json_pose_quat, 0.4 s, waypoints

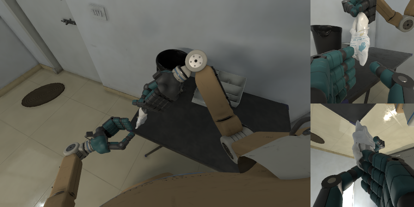R 430 -103 1014, 8 74 -66, -100 10 0, 0, tips 0 -10 179, 43 8 184, 14 8 184, -14 8 184, -43 8 184. L 410 0 854, 4 -99 11, -100 -4 3, 36, tips 0 32 180, 43 -29 183, 14 -29 183, -14 -29 183, -43 -29 183. Camera 87 -26 1488, 55 -20 -81, -35 -94 0
{"right": {"position": [0.430, -0.103, 1.014], "rotation": [0.305, -0.612, 0.676, 0.275], "gripper": 0.000, "thumb": [0.000, -0.010, 0.179], "index": [0.043, 0.008, 0.184], "middle": [0.014, 0.008, 0.184], "ring": [-0.014, 0.008, 0.184], "little": [-0.043, 0.008, 0.184]}, "left": {"position": [0.410, 0.000, 0.854], "rotation": [0.522, 0.489, -0.455, 0.530], "gripper": 0.036, "thumb": [0.000, 0.032, 0.180], "index": [0.043, -0.029, 0.183], "middle": [0.014, -0.029, 0.183], "ring": [-0.014, -0.029, 0.183], "little": [-0.043, -0.029, 0.183]}}

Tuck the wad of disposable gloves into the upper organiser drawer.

{"right": {"thumb": [0.000, 0.015, 0.165], "index": [0.043, -0.005, 0.178], "middle": [0.014, -0.005, 0.178], "ring": [-0.014, -0.005, 0.178], "little": [-0.043, -0.005, 0.178]}, "left": {"position": [0.406, -0.021, 0.851], "rotation": [0.518, 0.494, -0.445, 0.538], "gripper": 0.033, "thumb": [0.000, 0.032, 0.181], "index": [0.043, -0.028, 0.183], "middle": [0.014, -0.028, 0.183], "ring": [-0.014, -0.028, 0.183], "little": [-0.043, -0.028, 0.183]}}
